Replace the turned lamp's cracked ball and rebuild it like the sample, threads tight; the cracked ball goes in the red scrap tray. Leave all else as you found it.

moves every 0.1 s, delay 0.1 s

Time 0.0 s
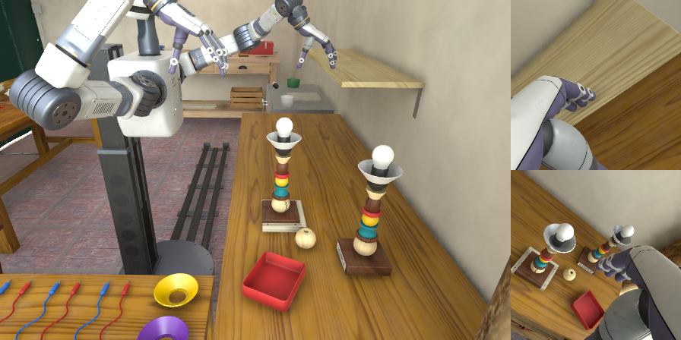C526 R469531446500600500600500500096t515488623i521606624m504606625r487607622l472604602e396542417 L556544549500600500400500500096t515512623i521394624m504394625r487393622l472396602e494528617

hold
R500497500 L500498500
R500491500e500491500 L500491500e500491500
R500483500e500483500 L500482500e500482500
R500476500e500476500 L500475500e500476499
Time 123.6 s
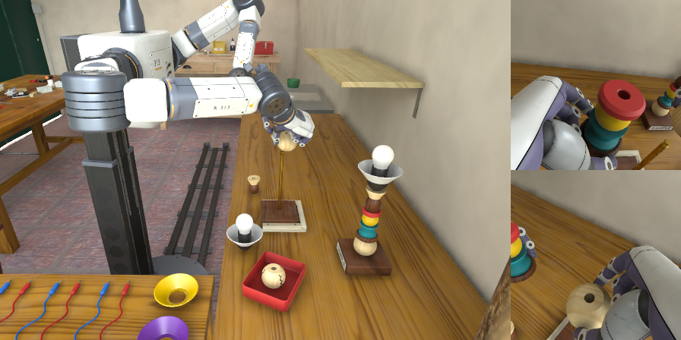C526 R523579460482584551595500532033t515513624i515578625m507545563r490542556l478542551e437534386 L522583492513564424401500483030t514485624i514423625m507455563r490457556l478458551e496497582

R495507509
R498505503
hold
hold
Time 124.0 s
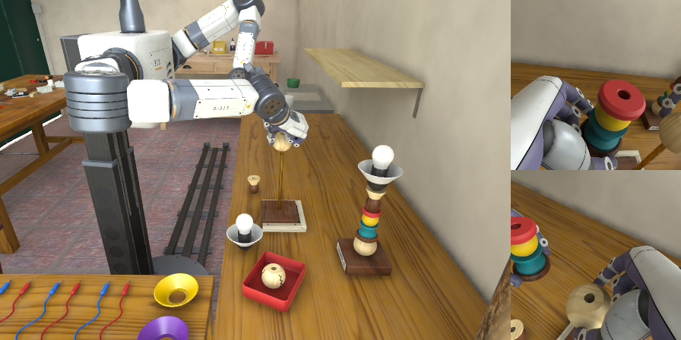C526 R522581463482584551595500532033t515513624i515578625m507545563r490542556l478542551e437534386 L522583492513564425401500483030t514485624i514423625m507455563r490457556l478458551e496497582

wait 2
R501502500
R501503500
R501504500
R501505500
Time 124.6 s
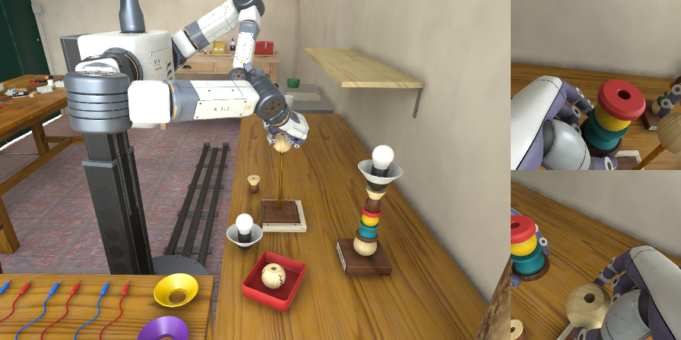C526 R522582463482584552595500532033t515513624i515578625m507545563r490542556l478542551e438535387 L522583492513564425401500483030t514485624i514423625m507455563r490457556l478458551e496497582

R500505500
R500505500
R500504499
R500503500
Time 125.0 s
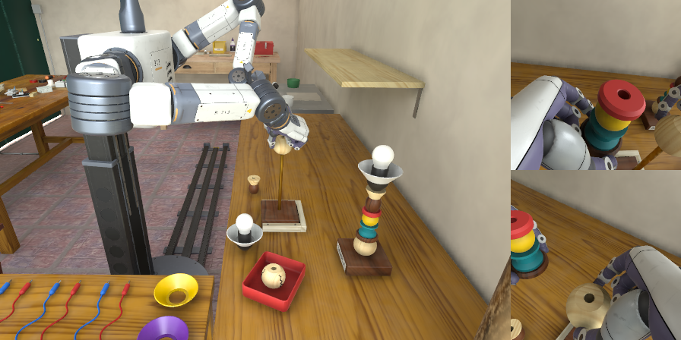C526 R522584463482584552595500532033t515513624i515578625m507545563r490542556l478542551e438536387 L522583492513564425401500483030t514485624i514423625m507455563r490457556l478458551e496497582

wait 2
R500500500
hold
R500501500
R500505500
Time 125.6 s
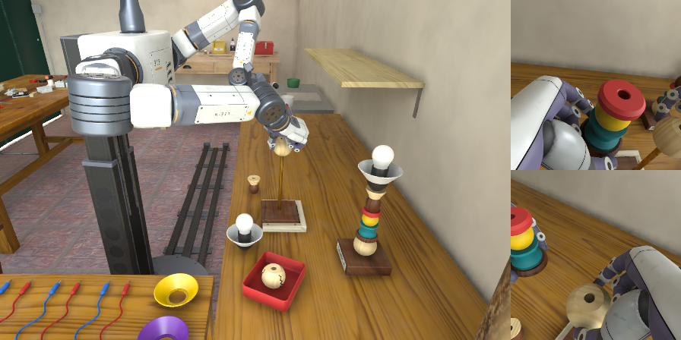C526 R522584463482584552595500532033t515513624i515578625m507545563r490542556l478542551e438536387 L522583492513564425401500483030t514485624i514423625m507455563r490457556l478458551e496497582

R500511500
R500523500
R500534500e503509501
R500543499e505513503
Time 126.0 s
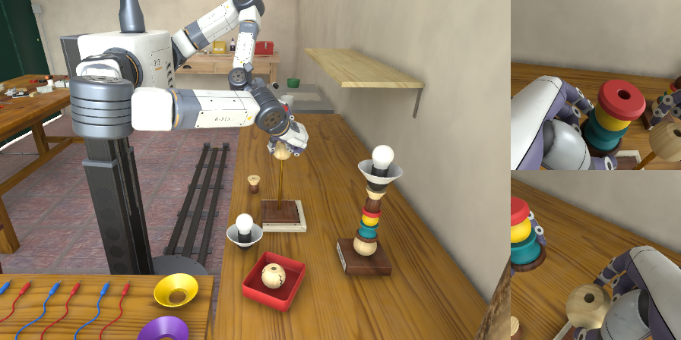C526 R522591463482584552595500532033t515513624i515577625m507545563r490542556l478542551e439539387 L522583492513564425401500483030t514485624i514423625m507455563r490457556l478458551e497497582

R500548499e506517503
R500551500e507521504
R500552500e508521505
R500548500
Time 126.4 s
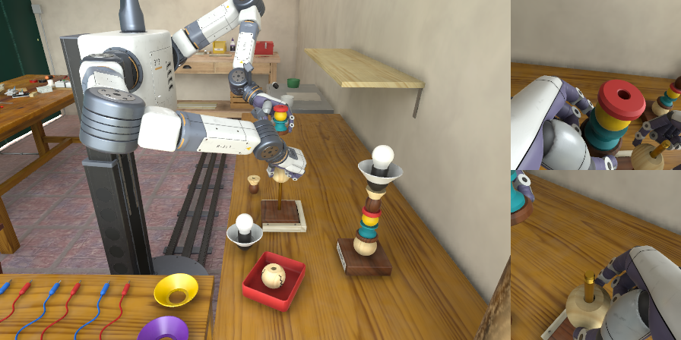C526 R522611463482584552595500532033t515513624i515577625m507545563r490542556l478542551e442547389 L522583492513564425401500483030t514485624i514423625m507455563r490457556l478458551e497497581

R500545500
R500535500
R500524500
R500515500
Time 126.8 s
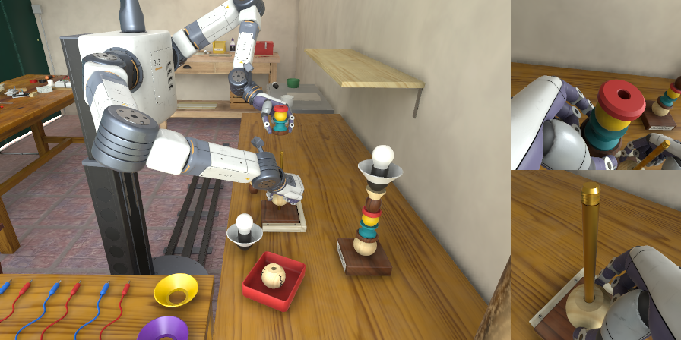C526 R522627463482584552595501532033t515513624i515577625m507545563r490542556l478542551e444555391 L522583492513564425401500483030t514485624i514423625m507455563r490457556l478458551e497497581

R500510500
R500505500
hold
hold
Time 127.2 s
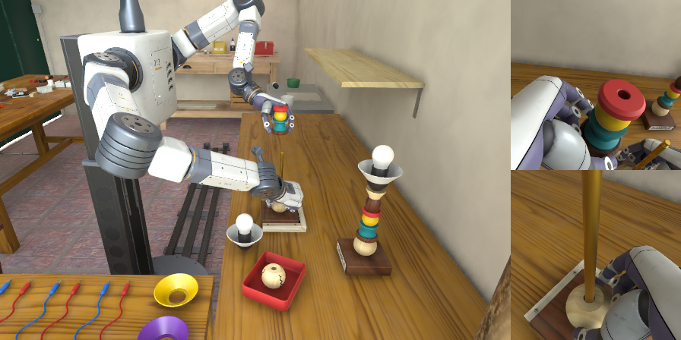C526 R522631463482584552595500532033t515513624i515577625m507545563r490542556l478542551e445556391 L522583492513564425401500483030t514485624i514423625m507455563r490457556l478458551e497497582

Rt501508499i500492499
Rt500503500i500497500
Rt500499500i500501500
Rt500497500i501503500
Rt500495500i500505500
Rt500493500i500509500m500499505r500500503l500499501
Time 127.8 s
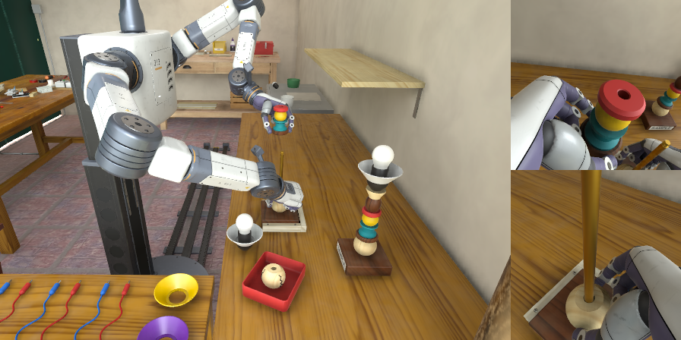C526 R522631463482584552595500532037t516510624i516580625m507545563r490542556l478542551e445556391 L522583492513564425401500483030t514485624i514423625m507455563r490457556l478458551e497497582

Rt500496500i500507500m500499506r500499504l501498506
Rm500500506r500498507l500499504
Rm500500506l500499502
Rt499501500m500499505r500499505l500500502
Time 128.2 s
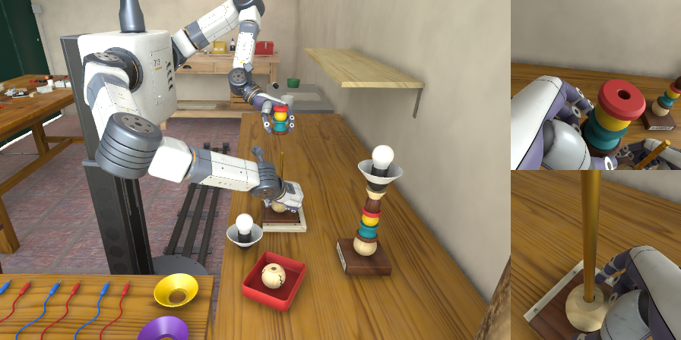C526 R522631463482584552595500532045t516506624i516588625m507544569r490540562l478540556e445556391 L522583492513564425401500483030t514485624i514423625m507455563r490457556l478458551e497497582

R500499500r500500502
R503493497500495500500m500500502r500500502
R507486493500490500500i499500500l500500502
R510478489500485500500
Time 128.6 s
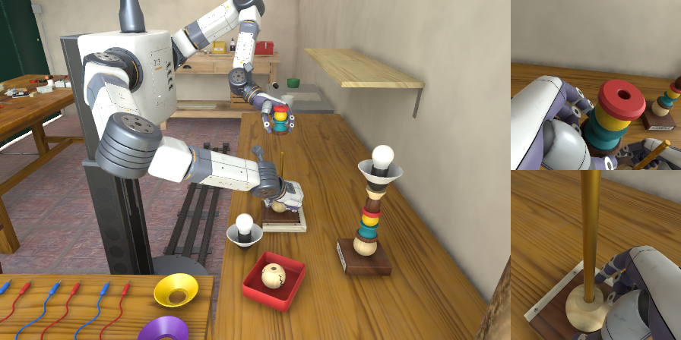C526 R523629462480584551593500536044t515506624i516588625m507543574r490540566l478540558e445557392 L522583492513564424401500483030t514485624i514423625m507455563r490457556l478458551e497497582

R510474487500482500500e512496506
R506473484500482500500l501499501
R501476483499483500500
R495481484493485499500
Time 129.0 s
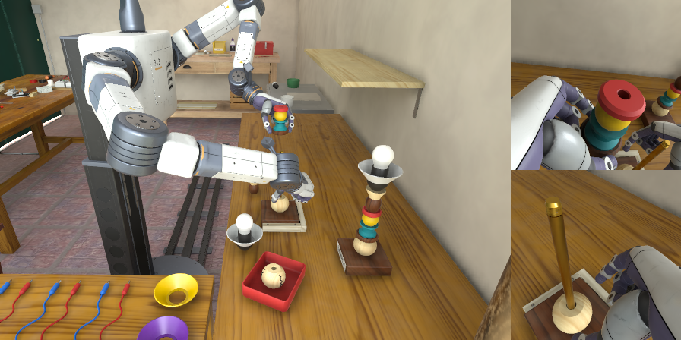C526 R526619456468584544582500558044t515506624i515588625m507544574r490540566l479539559e449555393 L522583492513564425401500483030t514485624i514423625m507455563r490457556l478458551e497497581

R490486487487487498500
R484489486483488498500
R480490484483489498500
R478491483484490498500
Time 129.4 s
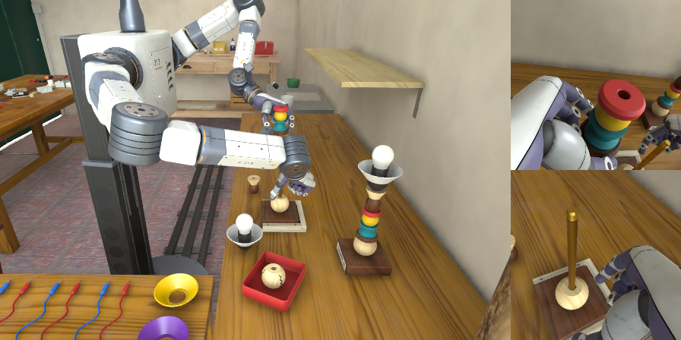C526 R521614449464591522570511571044t515506624i515588625m507544574r490540566l479539560e448548392 L522583492513564424401500483030t514485624i514423625m507455563r490457556l478458551e497497581

R476492483483489498500
R476491483483489498500e487481492
R476491482483489498500 L500500499
R475492482484489498500 L500500493
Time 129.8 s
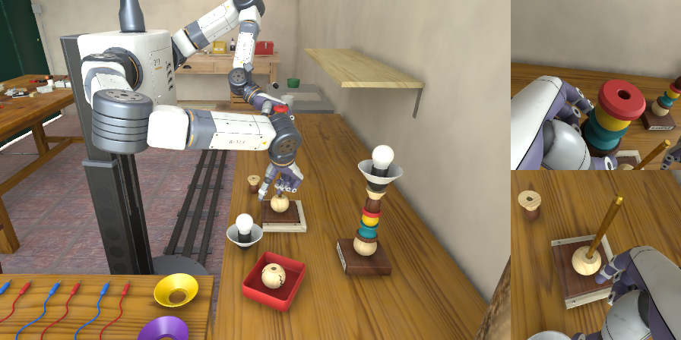C526 R511610440466594495559526576044t515506624i515588625m507544574r490540566l479539560e442541388 L522583492513564424401500483030t514485624i514423625m507455563r490457556l478458551e497497581

R475493483484489498500 L500500483
R478494484483489498500 L500501466
R481496487484489498500 L500502453
R484502489488492499500 L500503448
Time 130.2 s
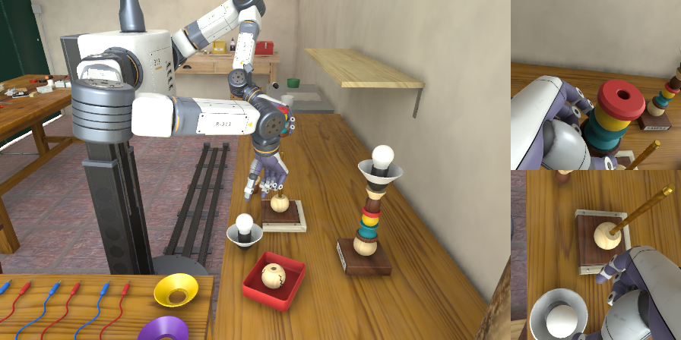C526 R501607433472590467548543576044t515506624i515588625m507544574r490540566l479539560e437538386 L522583483513564424401500484030t514485624i514423625m507455563r490457556l478458551e497497569

R487508490492495500500 L500502452e501512462
R491514493 L500503466e504515477
R495517497499499500500 L500505483e504513488
R498512500 L501504494
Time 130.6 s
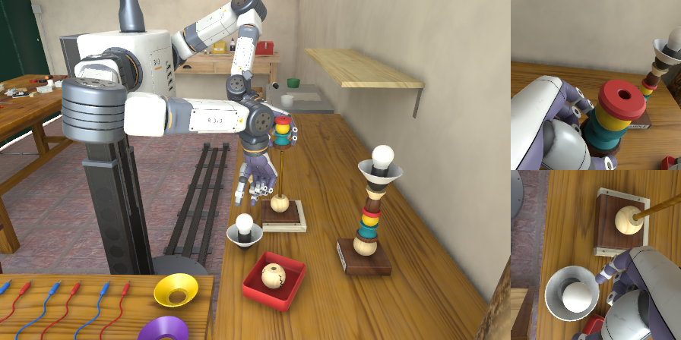C526 R497611429475587457544550575044t515506624i515588625m507544574r490540566l479539560e435539385 L521585465513565425401500483030t514485624i514423625m507455563r490457556l478458551e498502558

hold
L500500500
hold
hold
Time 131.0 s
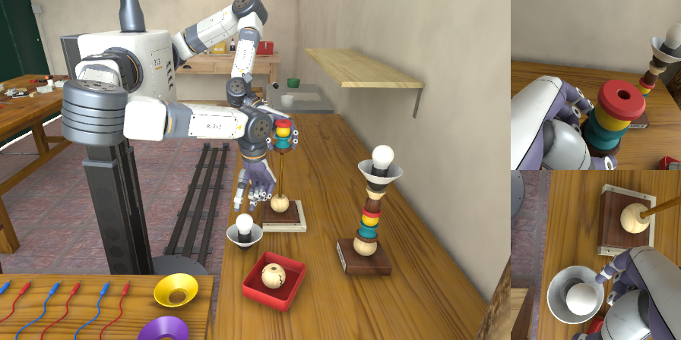C526 R496613429475587457544550575044t515506624i515588625m507544574r490540566l479539560e435539385 L521586464513564425401500483030t514485624i514423625m507455563r490457556l478458551e498503558

hold
L500501500
L500502500
L500503499
L500503499
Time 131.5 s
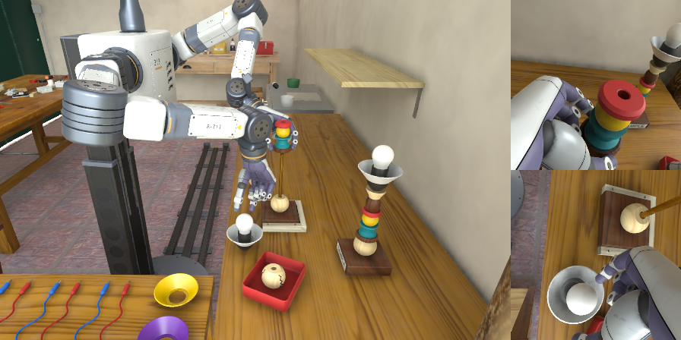C526 R496613429475587457544550575044t515506624i515588625m507544574r490540566l479539560e435539385 L521586464513564424401500483030t514485624i514423625m507455563r490457556l478458551e498503557

L500503500
L500503500
L500504500
L500504500
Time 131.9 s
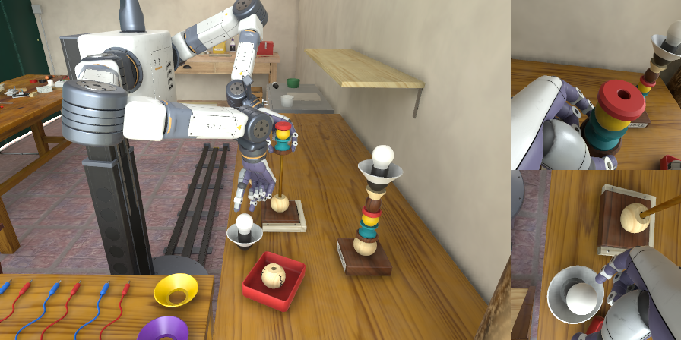C526 R496613429475587457544550575044t515506624i515588625m507544574r490540566l479539560e435539385 L521588464513564424401500483030t514485624i514423625m507455563r490457556l478458551e498505557

L500504500e503506502
hold
hold
hold
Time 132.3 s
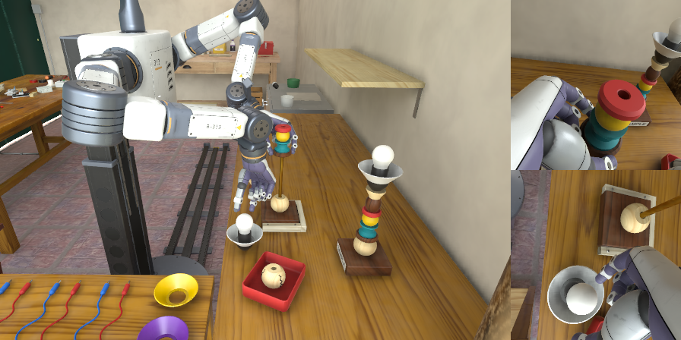C526 R496613429475587457544550575044t515506624i515588625m507544574r490540566l479539560e435539385 L522589464513564425401500483030t514485624i514423625m507455563r490457556l478458551e499506557

L500500500
hold
R500501500t500504500i500495500 L500501500
R501506499i501496500r500500499 L500505500
R500512499i500496500r499500500 L500509500
R500519498t500504500i500496500 L500513500e506513501
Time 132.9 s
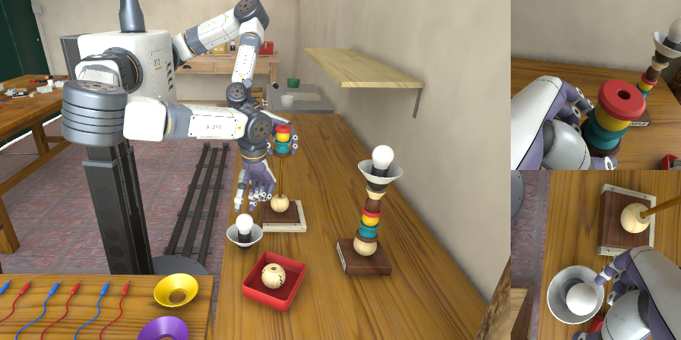C526 R497614429475587457544550575039t515510624i515584625m507544574r490540566l479539560e435540385 L521590464513564424401500483030t514485624i514423625m507455563r490457556l478458551e500508557

R500523498t500499500i500499500 L500515500e507516501
R500521498t501500500 L500516501e506517500
R500516499t500499500 L500515501e505516499
R500508499 L500515500e505516500
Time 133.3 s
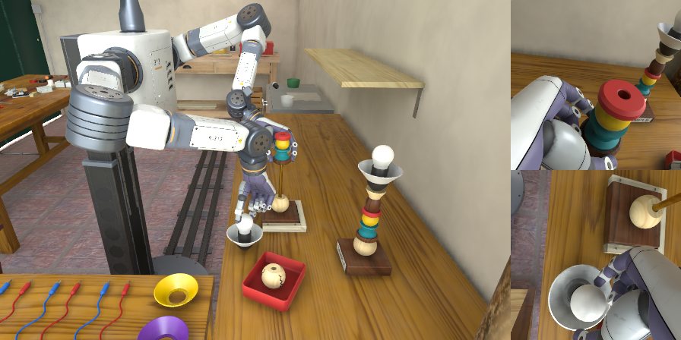C526 R497623428475587457544550575038t515510624i515582625m507544574r490540566l479539560e437543386 L522596464513564425401500483030t514485624i514423625m507455563r490457556l478458551e502514557

R500503500r501500500 L500515500e504516498
L500516500e504516499
L500516500e504516499
L500518500e504518499
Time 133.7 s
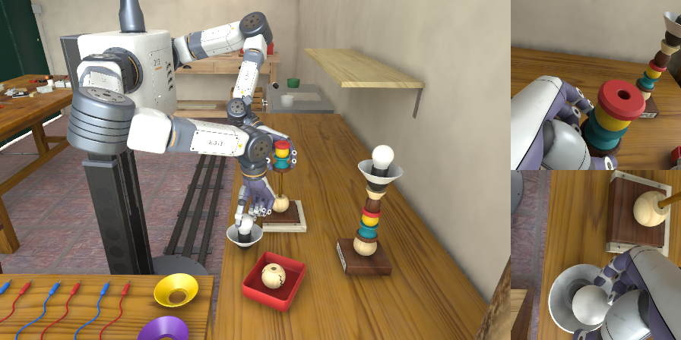C526 R497624428475587457544550575038t515510624i515582625m507544574r490540566l479539560e437543386 L522603464513564425401500483030t514485624i514423625m507455563r490457556l478458551e504521556

L500520500e504521499
L499529500e504528498
L500536500e504535498
L500535500e503533500
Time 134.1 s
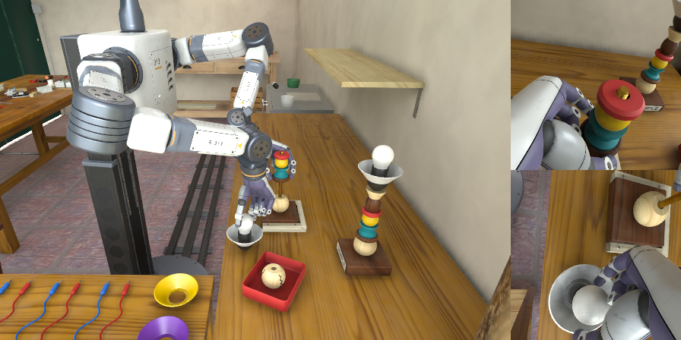C526 R497624428475587457544550575038t515510624i515582625m507544574r491540566l479539560e437543386 L521613464513564425401500484030t514485624i514423625m507455563r490457556l478458551e505532556

Re501497500 L500527501e502527500
L499518500e501518500
L499511500
L500506500
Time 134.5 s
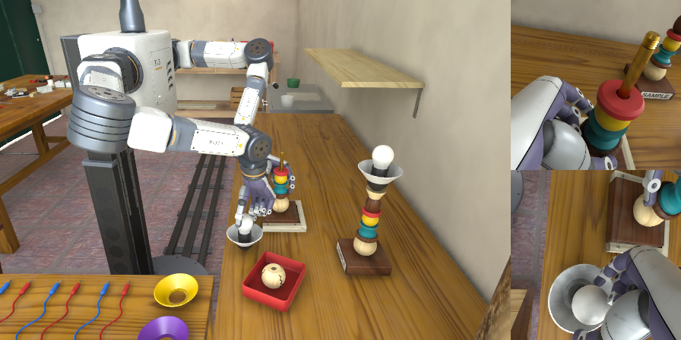C526 R497624428475587457544550575038t515510624i515582625m507544574r491540566l479539560e437542386 L522623464513564424401500484030t514485624i514423625m507455563r490457556l478458551e506541555

hold
hold
hold
Rt500512500i500488500 Lt501488499i502511499
Lt500501500i500501500
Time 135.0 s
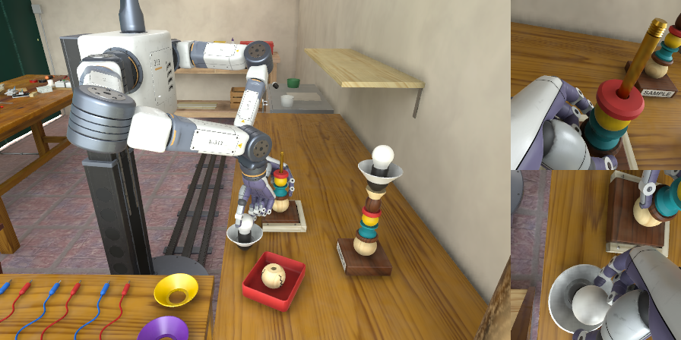C526 R497624428475587457544550575037t515511624i515582625m507544574r491540566l479539560e437542386 L522624464513564424401500483030t514485624i515423625m507455563r490457556l478458551e506541555

Rt500511500i500493500 Lt500502500i500498500
Rt501500500i500497500 Lt500504500i500496500
Rt501505499i501491499m500500498r499500499l500501499 Lt500507500i500491500m500501503r500501502l500501501
Rt501511498i502486497m500500497r500500497l501500497 Lm500501506r500503504l501502505
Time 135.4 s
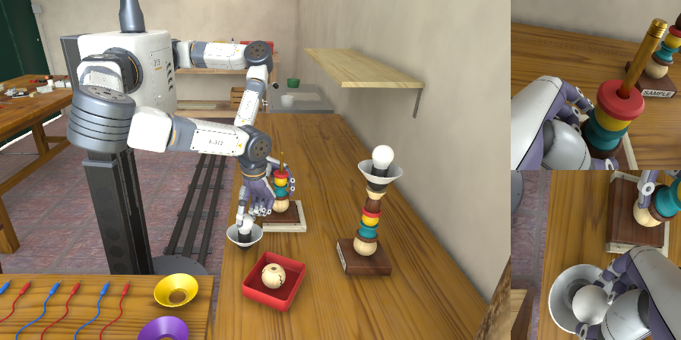C526 R497624428475587457544550575026t515518625i515574626m507544574r491540566l479539560e437542386 L522624464513564424401500483036t514489625i515420625m507456563r490457556l478458551e506541555

Rt501514497i502485496m500500497r500500497l501500497 Lt500503500i500496500m500501507r500501505l500501504
Rt501516497i502484496m500500497r500500497l501500497 Lm500500506r500501503l501502504
Rm500500497r500500497l500500497 Lm499500505r500500502l501501504
Rm500500497r500500497 Lr500500502l501501504
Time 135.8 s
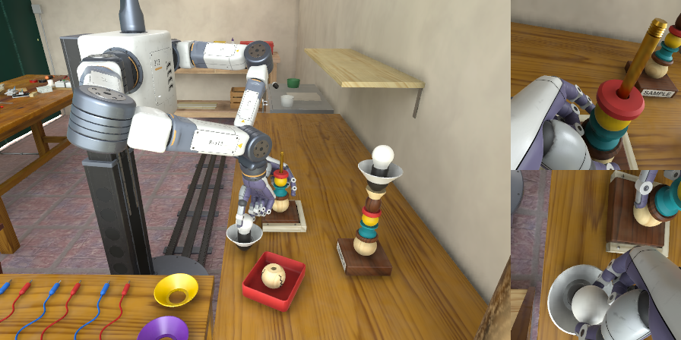C526 R497624428475587457544550575024t515519624i515572625m507544570r490540562l479539556e437542386 L522624464513564424401500483043t514493625i515414625m507457571r490459561l478461556e506541555

Rm500500497r500500497l500500498 L499498503m500500502r500500502
Rm500500497r500500497l500501498 L498493508r500500502
L496487517r500500502l500500501
Rm500500497r500501498l500501498 L493482528r500500502
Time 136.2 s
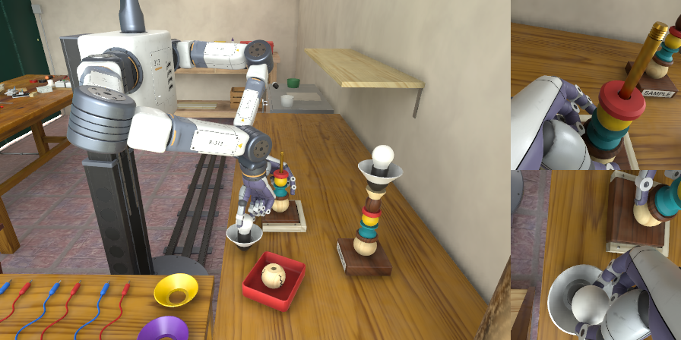C526 R497624428475587457544550575024t515519624i515572625m507544566r491540559l479540553e437542386 L521622466513564425401500483043t514493625i515414625m506457574r490459564l479461559e506538558

R500495501 L489482538499500500500
R500488501 L483488544498500500500r500501501
R500474501m500501499r499501499l500501499 L479495547497500500500r500501501
R500460500 L476498548497500499500
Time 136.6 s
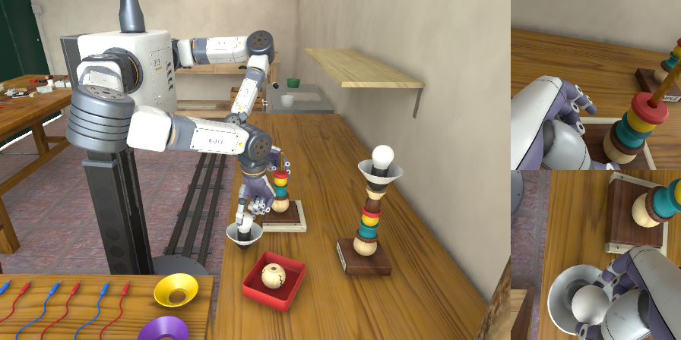C526 R497621428475587457544550575024t515519624i515572625m507544564r491540557l478540552e436541386 L516616482513563424401500483043t514493625i515414625m506457574r490460565l479461560e508533572

R500453500 L476500549497500499500e500507540
R500456501r500502499l500501500 L475501548497500500500
R500465501499495500500 L477506546497500500500
R499476501499488501500 L479513542497500499500
